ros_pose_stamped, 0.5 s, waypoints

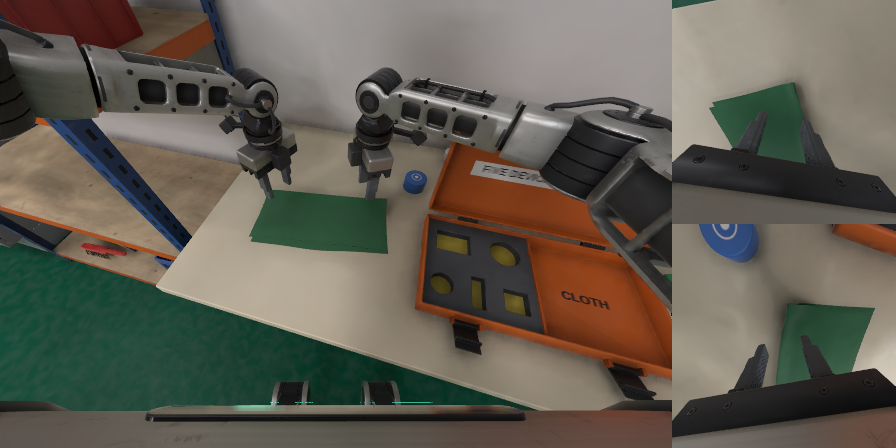R 517 -71 58, 0 0 -100, -98 -21 0, 46. L 520 133 57, 0 0 -100, 80 -61 0, 47. Base. Head 0 54. Camera 113 0 466, 59 0 -81, 0 -100 0
right_pose: {position: {x: 0.5171, y: -0.0706, z: 0.0580}, orientation: {x: 0.778, y: -0.629, z: -0.002, w: 0.001}}
right_gripper: {position: 0.0464}
left_pose: {position: {x: 0.5197, y: 0.1328, z: 0.0571}, orientation: {x: -0.896, y: -0.444, z: -0.001, w: 0.000}}
left_gripper: {position: 0.0466}
base: {forward: 0.0000, left: 0.0000, turn_left: 0.000}
head: {pan: -0.001, tilt: 0.941}

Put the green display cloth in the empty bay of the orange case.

right_pose: {position: {x: 0.5216, y: -0.0363, z: 0.0601}, orientation: {x: 0.897, y: -0.442, z: 0.000, w: 0.000}}
right_gripper: {position: 0.0534}
left_pose: {position: {x: 0.4787, y: 0.0991, z: 0.0599}, orientation: {x: -0.964, y: -0.265, z: 0.000, w: 0.001}}
left_gripper: {position: 0.0536}
base: {forward: -0.0002, left: 0.0000, turn_left: 0.000}
